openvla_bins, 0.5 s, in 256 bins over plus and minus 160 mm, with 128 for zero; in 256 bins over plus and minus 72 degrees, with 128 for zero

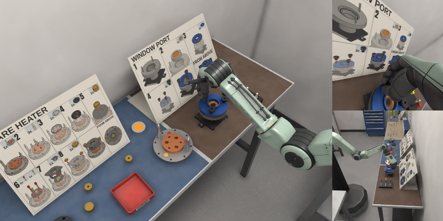R 149 -67 1251, 0 64 77, 3 -77 64, 8, tips 18 39 147, 32 57 145, 7 74 150, -14 51 67. Camera 1899, 0 -65 -76

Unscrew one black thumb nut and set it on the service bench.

129 127 128 128 128 128 1 131 128 128 130 136 132 128 124 125 128 128 128
